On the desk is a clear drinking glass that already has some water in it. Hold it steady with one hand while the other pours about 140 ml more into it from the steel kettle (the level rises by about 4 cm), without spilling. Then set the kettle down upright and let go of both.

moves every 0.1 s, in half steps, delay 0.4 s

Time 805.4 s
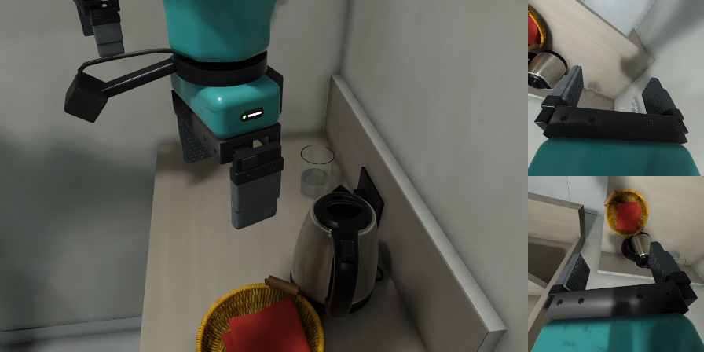C537 R487563328500600500448500586094 L431568423500600500449500586094

hold
R499512502496494498500 L507516499496494498500
R496530503490486497500 L519538499488488496500
R495546504486480497500 L532560499482480495500
R496554503481474497500 L540572497478474495500
R497558505480470496500 L545578497476472494500
R499558506480470496500 L547576498474472493500
R502556505480470496500 L547572498475472491500
R503554504480470496500 L547568498477472492500
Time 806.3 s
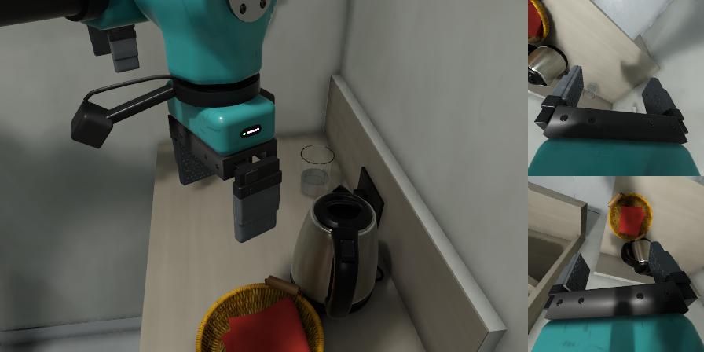C537 R487570328503600492439508579094 L436577423504599490440510579094

R503550504480470496500 L548564499476472494500
R506548506480472496500 L547562501474472493500
R506546506480472496500 L547558501475472491500
R508546507480470494500 L548554503477472492500
R511542506480470494500 L548552503477472492500
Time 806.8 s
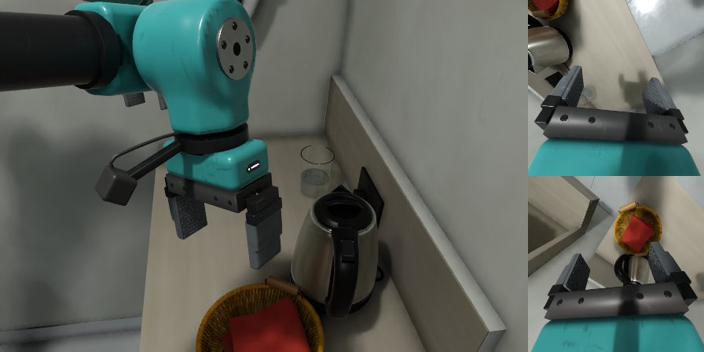C537 R487586330512596475420524555094 L449597422515594470423530556094

R512540507480470496500 L548550503475472491500
R514538508480470496500 L547546505474472493500
R513538509480470496500 L549544506476472494500
R514536508480470496500 L548542508477472492500
R516534509480470496500 L547540510475472491500
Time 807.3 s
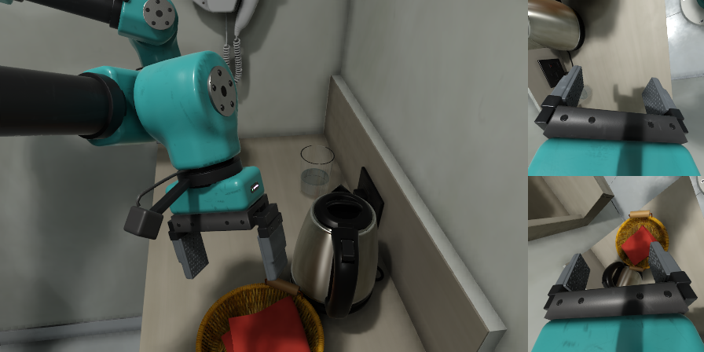C537 R489598331526589462410536525094 L462613423531584455414545525094

R517530511480472494500 L546534511474470493500
R517530511480470494500 L546534511474470493500
R518530512480470496500 L545532513477472492500
R518528512480470496500 L544530515477472492500
R519524515480470496500 L542528516475472491500
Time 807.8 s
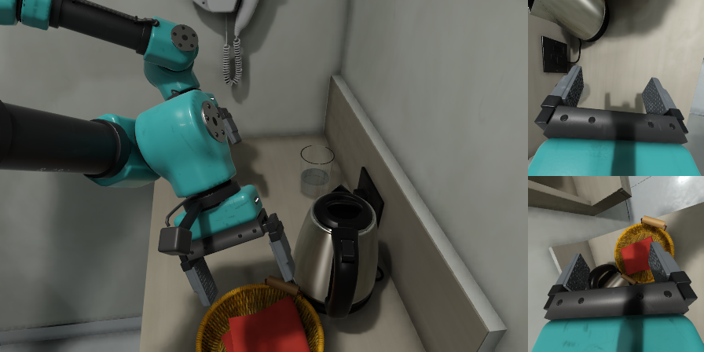C537 R493608334541579455410542491094 L475624425549570448415553490094

R519522515480470494490 L542524516474472493500
R519522515480470494500 L540524519476472494500
R519522515480470496485 L540520519477472492500
R521520516480470496500 L536520522475472491500
R520520518480470496490 L535518523474472493500
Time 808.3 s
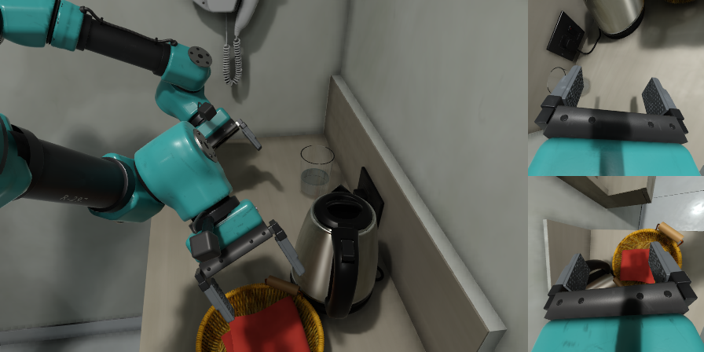C537 R499615338558568454419541458094 L487633429568554449426551456094

R521518520480470496500 L535518523476470494500
R522516519480470494490 L532516524477470492500
R520516518480470494500 L530514525477472492500
R519516519480470496489 L529514527474472493500
R519514519480470496500 L527512526474472493500
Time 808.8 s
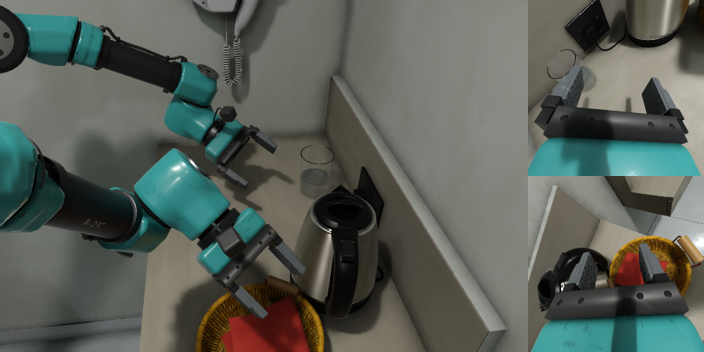C537 R504621343573556461437533430065 L498638434583538459445541428094

R520512522480470496500 L523512528477472492500
R517512523480470496500 L522508528477472492500
R518512521482470495500 L522510528476472494500
R516510520482472495500 L517508527476472494500
R515510519482474495500 L513506527479474493500
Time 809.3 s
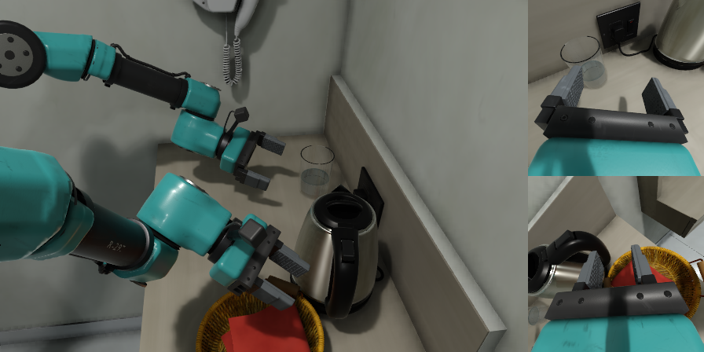C537 R509625348585546473461520410046 L506642441594525476470525408094

R512508516486478497500 L511506522483478493500
R509506512489484499500 L509506514487484495500
R505502507494490499500 L504502509490490497500
hold
R500500500500498500500
